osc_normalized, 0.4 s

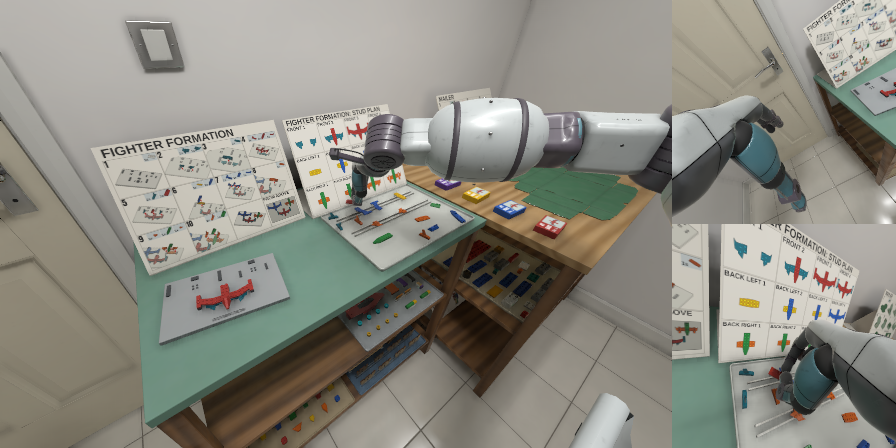R 746 -449 77, 13 6 -99, 79 -60 7, 0, tips 24 48 133, 28 67 136, 9 54 84. L 541 346 244, 0 0 -100, -100 0 0, 119, tips 22 14 152, 30 -130 154, 6 -130 154. Base. Head -34 36. Camera 250 -49 449, 68 -45 -58, -55 -83 0

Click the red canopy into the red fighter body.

[-0.053, 0.359, 0.000, 0.001, 0.006, 0.583, 0.99, 0.000, 0.000, 0.000, 0.000, 0.000, 0.000, 0.000, 0.000, 0.000, 0.000, 0.000, 0.000, 0.000, 0.000, 0.000, -1.00, 0.000, 0.000, 0.000, 0.000, 0.000, 0.000, 0.000, 0.000, 0.000, 0.000, 0.000, 0.000, 0.000, 0.000]
